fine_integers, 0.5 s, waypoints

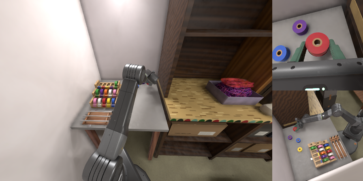R 543 -666 65, 62 -39 -68, -62 -77 -13, 55. Base. Camera -97 -52 618, 66 -45 -60, -56 -83 0
54256,-66578,6535,25577,-9889,11832,5534,0,0,0

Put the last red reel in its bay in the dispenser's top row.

59200,-53409,13688,25615,-17799,7890,5045,-9,-5,-1
